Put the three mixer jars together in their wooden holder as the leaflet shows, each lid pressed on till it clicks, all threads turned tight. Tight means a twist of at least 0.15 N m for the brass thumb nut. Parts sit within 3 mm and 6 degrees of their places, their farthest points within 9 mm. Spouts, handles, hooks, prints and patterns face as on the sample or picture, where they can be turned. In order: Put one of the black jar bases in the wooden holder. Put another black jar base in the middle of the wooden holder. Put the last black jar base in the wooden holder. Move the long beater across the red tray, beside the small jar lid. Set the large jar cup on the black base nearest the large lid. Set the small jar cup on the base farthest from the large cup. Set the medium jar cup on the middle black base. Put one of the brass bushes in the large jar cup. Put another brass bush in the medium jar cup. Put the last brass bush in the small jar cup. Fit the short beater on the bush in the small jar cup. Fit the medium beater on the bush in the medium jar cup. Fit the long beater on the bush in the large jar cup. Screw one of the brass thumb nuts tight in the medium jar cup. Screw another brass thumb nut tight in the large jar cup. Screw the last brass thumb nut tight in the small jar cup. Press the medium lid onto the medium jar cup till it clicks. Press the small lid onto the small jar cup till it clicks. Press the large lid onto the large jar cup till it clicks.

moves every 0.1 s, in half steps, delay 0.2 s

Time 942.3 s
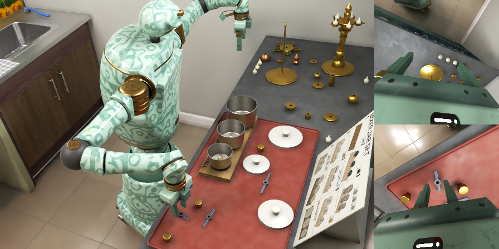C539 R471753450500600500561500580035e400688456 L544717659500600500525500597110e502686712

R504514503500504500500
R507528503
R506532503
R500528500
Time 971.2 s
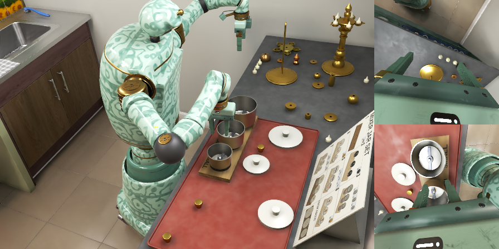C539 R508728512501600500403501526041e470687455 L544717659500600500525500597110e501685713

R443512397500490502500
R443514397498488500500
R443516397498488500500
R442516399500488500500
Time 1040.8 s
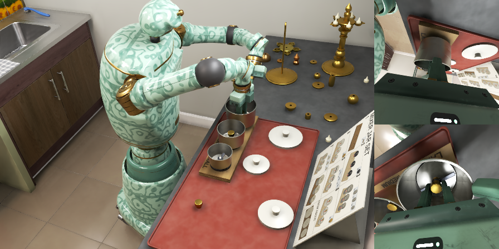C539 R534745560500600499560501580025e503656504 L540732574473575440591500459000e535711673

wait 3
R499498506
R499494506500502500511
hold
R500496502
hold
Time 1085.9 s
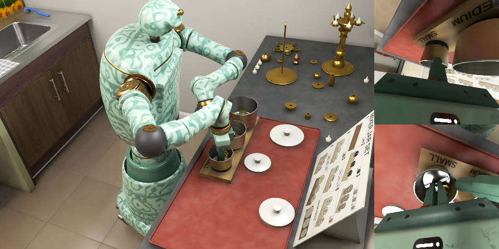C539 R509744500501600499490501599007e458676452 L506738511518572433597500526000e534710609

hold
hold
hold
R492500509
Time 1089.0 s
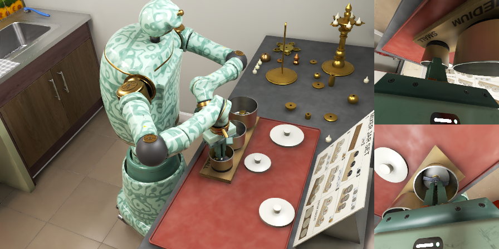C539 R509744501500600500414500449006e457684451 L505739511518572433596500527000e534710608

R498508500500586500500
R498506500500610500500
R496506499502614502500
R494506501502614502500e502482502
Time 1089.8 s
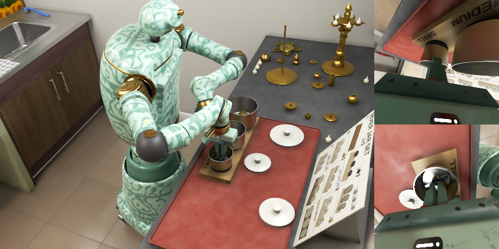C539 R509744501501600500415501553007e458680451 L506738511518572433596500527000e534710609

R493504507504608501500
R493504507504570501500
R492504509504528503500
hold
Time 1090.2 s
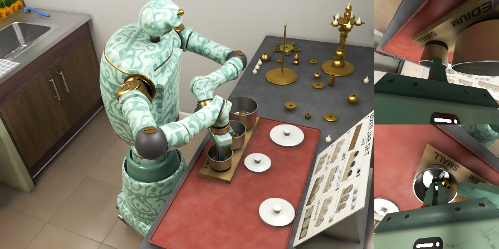C539 R509745500501600498479502598007e458677451 L505738511518572433596500526000e534710609

hold
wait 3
R494500509
R494498509504502503529
hold
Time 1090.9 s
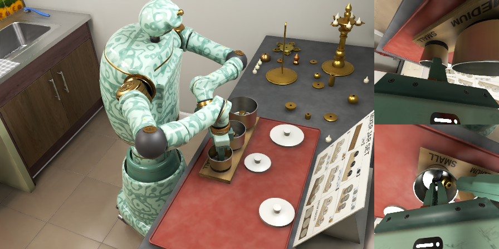C539 R509745500501600498490502600007e458677451 L505739511518572433596500526000e534710609

hold
hold
hold
R495500513
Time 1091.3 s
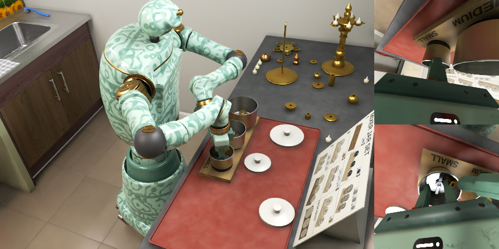C539 R509744500501600498491502600032e457677451 L505738512518572433596500526000e534710609

R495500513506492501500
R497502514506454501500
R497502514506414503500
R493502513505392505500
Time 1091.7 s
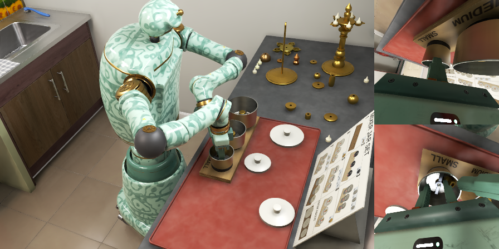C539 R509744500501600498490503599032e457677452 L505738512518572433596500526000e534710609

R493502515505386505500e502514498
R493502515507386503500e500510500
R498502512506386503500
R498502510506386503500
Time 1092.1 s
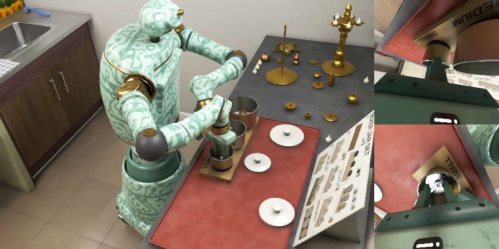C539 R509744500501600497429502570033e458679451 L505738512518572433596500526000e534710609

R497502504504388501500
R500500500504388501500
R500500498502388500500
R500500498500388500500
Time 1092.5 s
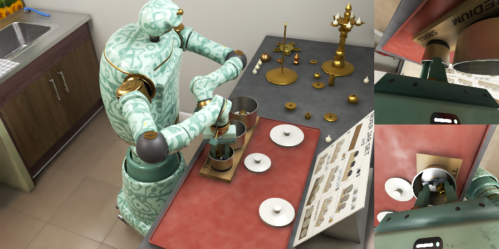C539 R508744502500600500401500487036e457683451 L506738511519572433596500527000e534710609

R500500498500394500500
R500500500502432500500
hold
R500500500500496500500
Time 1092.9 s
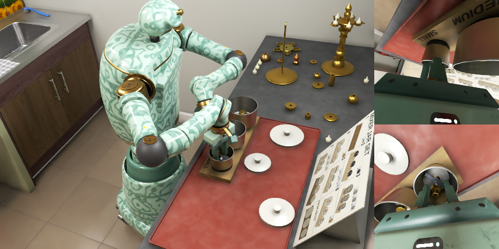C539 R508744502500600500432500427036e457685451 L505738511519571433596500527000e534710609

R500500498500500500464
hold
hold
hold
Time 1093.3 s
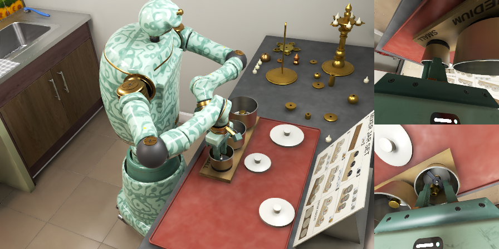C539 R509744502500600500441500419018e457686451 L505738511519571433596500527000e534710609

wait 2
R500504502
R500508502500508500500
R500508502500544500500
R500508502500586500500e502486500
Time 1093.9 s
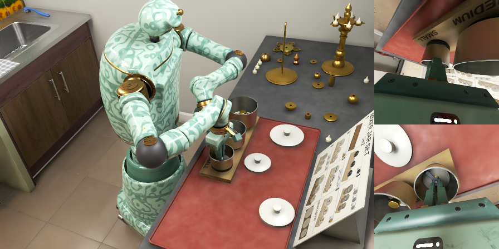C539 R509744501500600500441500419006e457686450 L505738511519571433596500527000e534710609

R500508500500608500500
R498506498500612502500
R496506497500614502500
R496506497500614502500
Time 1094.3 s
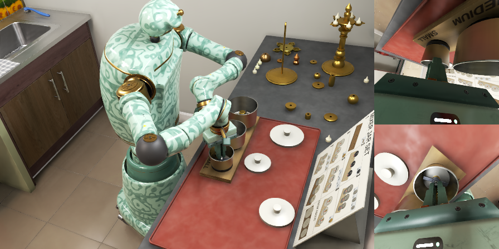C539 R509744502501600500406501466007e457684451 L506738511519571432596500527000e534710608

R494506499500616502500
R492506498500616502500
R492506500502614502500
R493506503502614502500e502480502
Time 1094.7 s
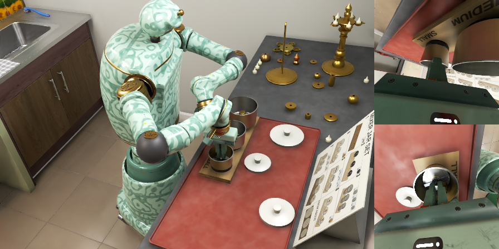C539 R510744501501600499411501545007e458681451 L506738511518572433596500527000e534710609

R493506505502616502500
R493504505502606500500
R491504504502570500500
R493504507504528503500
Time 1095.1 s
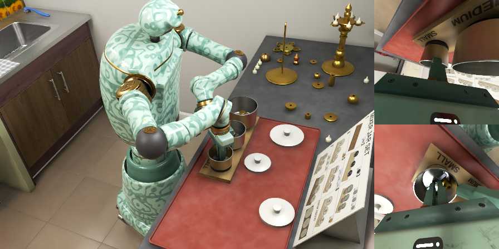C539 R510745501501600499470501596007e458678451 L505738511518572433596500526000e534710609

hold
hold
hold
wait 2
R493500507
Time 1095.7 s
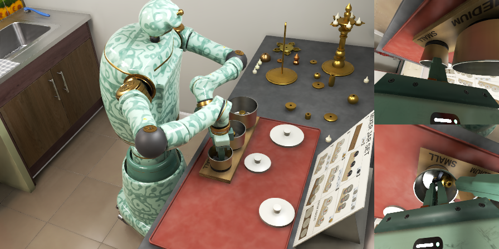C539 R509745501501600499491501600007e458677452 L505738511518572433596500526000e534710609

R493498507504500503529
hold
hold
R495500513
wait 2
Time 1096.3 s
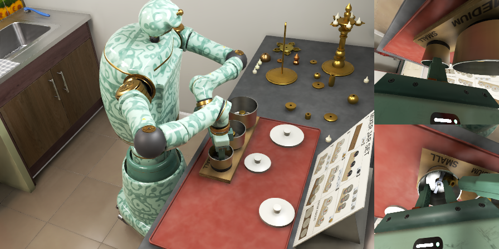C539 R509744500501600498491502600032e457676451 L505738512518572433596500526000e534710609

R495500513506500501500
hold
R495500513506494501500
R495500513506456503500
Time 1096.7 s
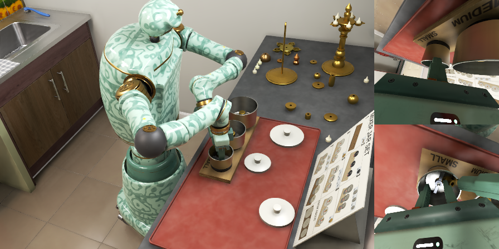C539 R509744500501600498491502600032e458676452 L505738512518572433596500526000e534710609

R495502513506412503500
R495502513507390503500
R493502515507384503500
R491502515505386505500
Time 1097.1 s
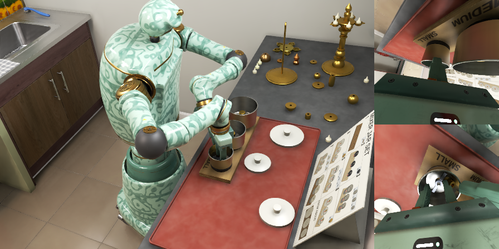C539 R509744500501600497462503593031e458678451 L505738512518572433596500526000e534710609

R493502513506392503468
R496502509506430503500
hold
R497500504
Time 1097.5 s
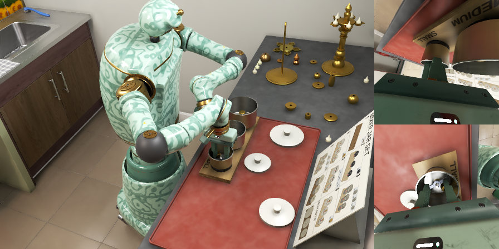C539 R509744501501600498407501538033e458681451 L505738512519572433596500527000e534710609

R497500504502500500500
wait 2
R497504504
R497508504502508500500
R497508504502546500500
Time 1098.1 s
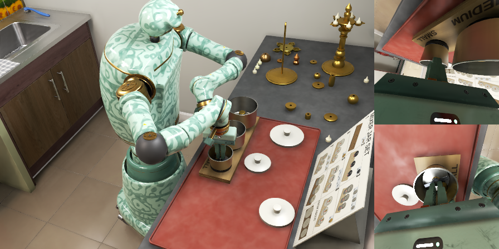C539 R509744501500600499403501526006e457682451 L505738511518572433596500526000e534710609

R497508504502586500500e502484502
R495508503502608502500e504482503
R495508503502616502500
R495508505502616502500
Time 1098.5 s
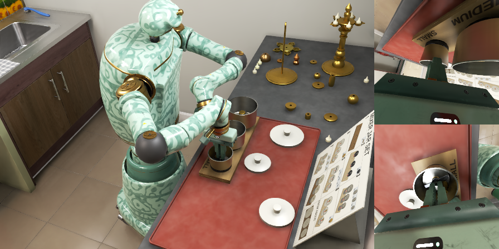C539 R509744501501600499415501553007e457680451 L505738511518572433596500526000e534710609

R493508505502606500500
R493506507502570500500
R493506507504530503500
hold
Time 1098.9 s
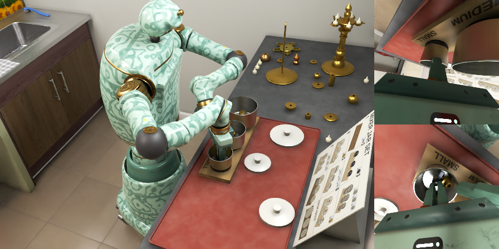C539 R509744501501600499478502598007e458677451 L505738511518572433596500526000e534710609

hold
hold
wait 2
R495502507
R495500507504502503529
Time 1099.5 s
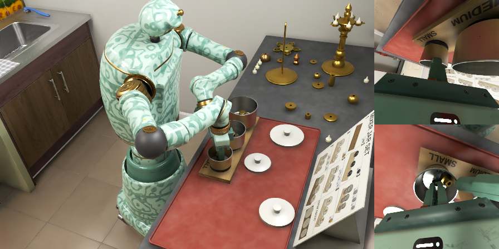C539 R509745501501600499490501600007e458677452 L505738511518572433596500526000e534710609

hold
hold
hold
hold
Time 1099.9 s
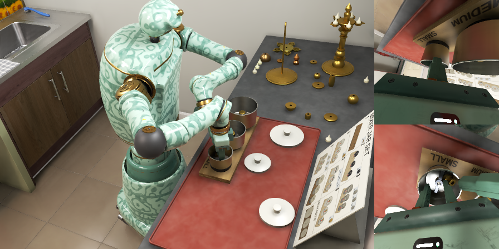C539 R509744500501600498491502600031e457677451 L505738512518572433596500526000e534710609

R495502513506500501500
hold
hold
hold
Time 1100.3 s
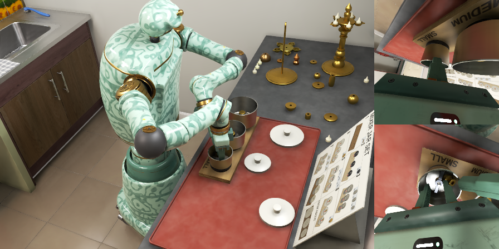C539 R509744500501600498491502600032e458677451 L505738512518572433596500526000e534710609

hold
hold
hold
hold
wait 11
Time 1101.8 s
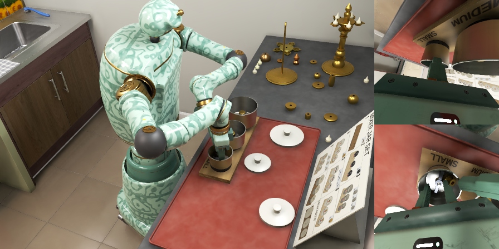C539 R509744500501600498491502600032e457677451 L505738512518572433597500526000e534710609

hold
hold
hold
hold
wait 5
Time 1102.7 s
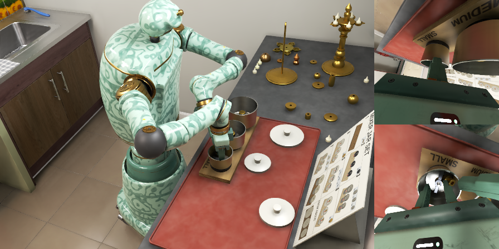C539 R509744500501600498491502600032e458677451 L505738512518572433597500526000e534710609

hold
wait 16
R497502514506492501500
R497502514506454501500
R495502513506414503500
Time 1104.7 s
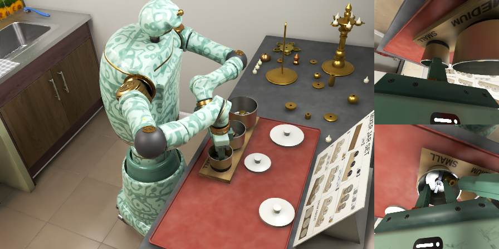C539 R509744500501600498491502600032e457677451 L505738512518572433597500526000e534710609

R493502513505392505500
R493502513506386503500
R493504513506384503500
R490506510505392505468e498510498
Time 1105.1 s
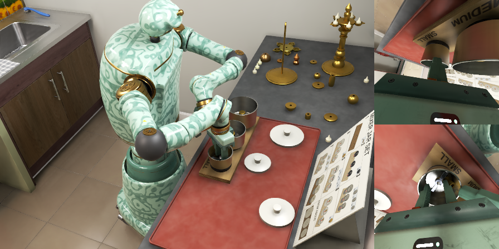C539 R509744500501600498445502583032e458679451 L505738512518572433597500526000e534710609

R488506510505430505500 L508508491
R495504505
R498502502502494500500
hold
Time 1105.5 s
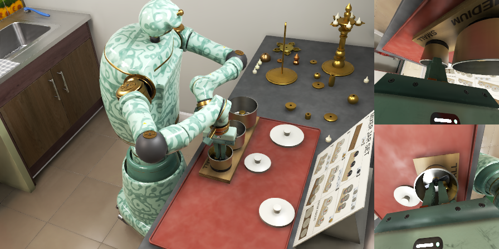C539 R509744501501600499404501528006e458681451 L505738511518572433596500526000e534710609

hold
R498506502502502502500
R498508502502508502500
R498510502502546500500
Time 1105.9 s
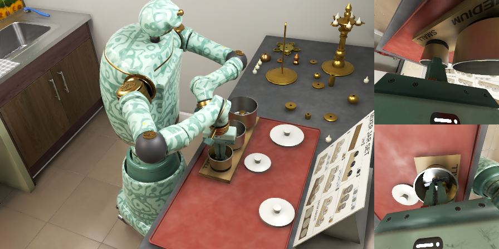C539 R509744501501600499403501525006e457681451 L505738511518572433596500527000e534710609

R498510502502588500500
R498508502502610502500
R495508503502616502500
R495508503502616502500
